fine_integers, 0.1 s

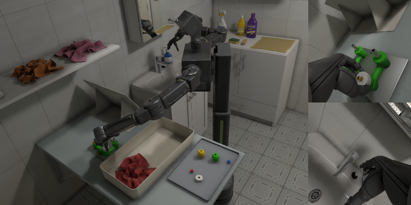R 273 -537 206, 0 0 -100, 90 -43 0, 81, tips 13 -10 103, 18 89 104, 3 90 105, -11 90 102, -24 88 86. L 539 506 67, 0 0 -100, -62 79 0, 30, tips 15 -18 104, 20 -60 105, 5 -61 104, -9 -36 47, -18 -35 43. Base. Camera -35 1464 1038, 22 -80 -55, -98 -18 -11
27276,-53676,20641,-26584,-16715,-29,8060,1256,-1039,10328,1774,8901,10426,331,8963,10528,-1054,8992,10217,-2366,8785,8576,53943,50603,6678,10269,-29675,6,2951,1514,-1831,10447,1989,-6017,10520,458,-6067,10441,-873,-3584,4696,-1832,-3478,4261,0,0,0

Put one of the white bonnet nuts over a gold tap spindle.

27305,-53624,20661,-26583,-16715,-30,8060,1252,-1034,10329,1776,8898,10428,330,8961,10529,-1056,8989,10218,-2367,8783,8577,53966,50521,6516,9295,-29992,89,1467,1466,-3716,9903,1852,-4963,10251,452,-5195,10172,-904,-3526,4670,-1796,-3478,4252,-1,1,6
